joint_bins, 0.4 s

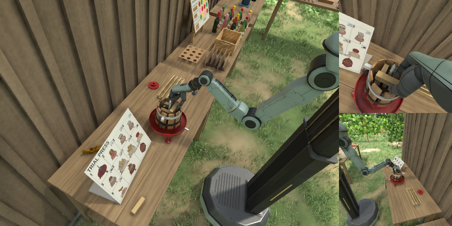R joints 15 15 104 11 -81 4, 660 -80 226, 6 20 -98, 97 -23 1, 16, tips 19 31 149, 20 81 150, 8 52 85, -13 50 75. Torso joints 784. Base. Camera 532 804 1158, 12 -65 -75, -96 -27 8

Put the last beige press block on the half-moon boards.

125 130 152 123 103 124 35 128 128 128 128 128 128 127 128 130 128 128 129 128 128 128 128
